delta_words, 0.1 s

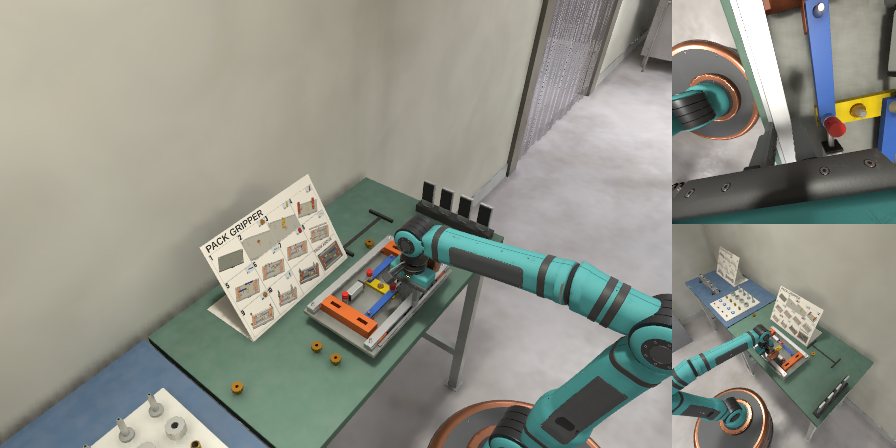R 180 1044 953, 1 100 0, -77 0 64, 21. Base. Camera 1130, -1 63 77, 100 2 0

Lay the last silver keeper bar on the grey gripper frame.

R right 0 open 15 B500500500
